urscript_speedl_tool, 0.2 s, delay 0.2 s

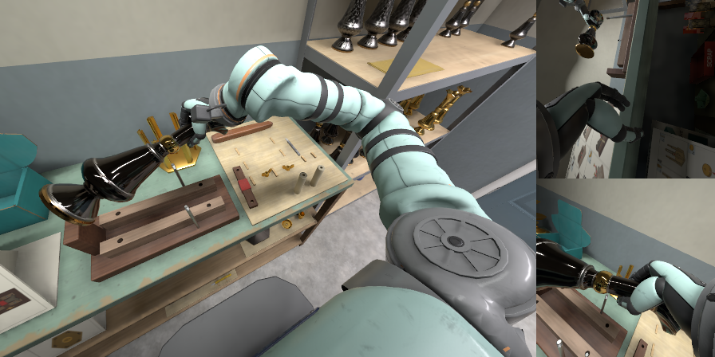R -142 258 278, -43 88 -20, -62 -13 77, 0, tips 10 32 101, 15 47 103, 4 42 102. L -404 563 -113, -60 50 62, -26 61 -75, 44, tips 13 -10 104, 17 -67 105, 3 -67 105. Base. Head -29 45. Camera 1322, 7 80 60, 100 -8 0

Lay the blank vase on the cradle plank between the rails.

speedl(in_tool([-0.084, -0.023, 0.202, 0.01, 0.46, 0.38]), a=5) # right
rq_move(255) # right
set_thumb([0.000, 0.000, 0.000]) # right
set_index([0.000, 0.000, 0.000]) # right
set_middle([0.000, 0.000, 0.000]) # right
speedl(in_tool([0.000, 0.000, 0.000, 0.00, 0.00, 0.00]), a=5) # left
rq_move(115) # left
set_thumb([0.000, 0.000, 0.000]) # left
set_index([0.000, 0.000, 0.000]) # left
set_middle([0.000, 0.000, 0.000]) # left
set_base([0.000, 0.000, 0.00])
set_head([0.00, 0.00])
